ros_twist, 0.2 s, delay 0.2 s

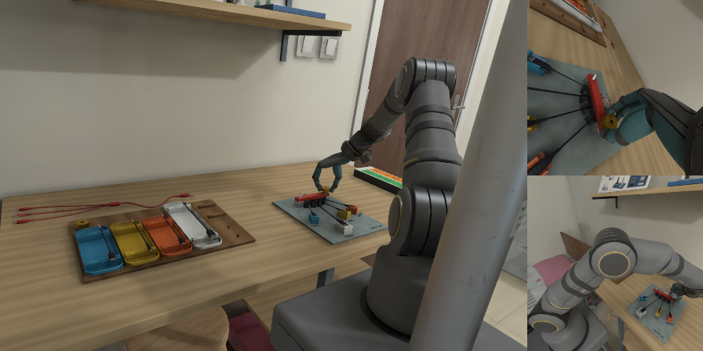R 497 -227 51, 0 -1 -100, 79 61 0, 20, tips 12 22 104, 21 55 105, 5 54 105. Base. Camera -179 476 409, 77 -54 -33, -55 -83 9

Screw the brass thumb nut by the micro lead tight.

twist: {linear: {x: -0.004, y: 0.000, z: 0.000}, angular: {x: 0.01, y: 0.01, z: -1.68}}
gripper: {position: 0.004}
thumb: {thumb_x: -0.001, thumb_y: 0.010, thumb_z: 0.000}
index: {index_x: 0.000, index_y: 0.000, index_z: 0.000}
middle: {middle_x: 0.000, middle_y: 0.000, middle_z: 0.000}
cmd_vel: {linear: {x: 0.000, y: 0.000}, angular: {z: 0.00}}
